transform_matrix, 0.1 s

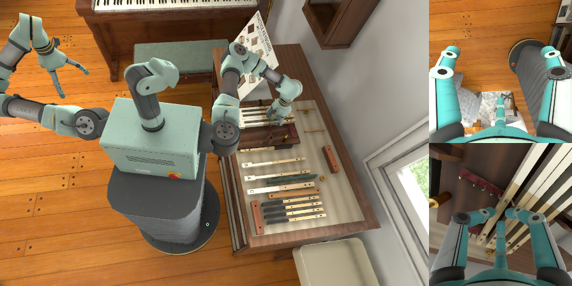R 374 -479 70, 1 1 -100, 97 23 1, 21, tips 0 -20 146, 15 10 146, -15 10 146. L 289 454 300, 0 0 -100, 64 -77 0, 142, tips 0 82 147, 71 -41 147, -71 -41 147. Base. Camera -346 -190 1082, 47 1 -88, 11 -99 5
right matrix: -0.229 0.973 0.010 0.374 0.973 0.229 0.012 -0.479 0.010 0.012 -1.000 0.070; gripper: 0.021; thumb: 0.000 -0.020 0.146; index: 0.015 0.010 0.146; middle: -0.015 0.010 0.146
left matrix: 0.765 0.644 -0.003 0.289 0.644 -0.765 -0.004 0.454 -0.005 0.001 -1.000 0.300; gripper: 0.142; thumb: 0.000 0.082 0.147; index: 0.071 -0.041 0.147; middle: -0.071 -0.041 0.147
base: 0.000 0.000 0.000

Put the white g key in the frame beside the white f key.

right matrix: -0.229 0.973 0.010 0.374 0.973 0.229 0.013 -0.480 0.010 0.012 -1.000 0.070; gripper: 0.026; index: 0.018 0.011 0.147; middle: -0.019 0.011 0.147
left matrix: 0.765 0.644 -0.003 0.289 0.644 -0.765 -0.003 0.454 -0.004 0.001 -1.000 0.300
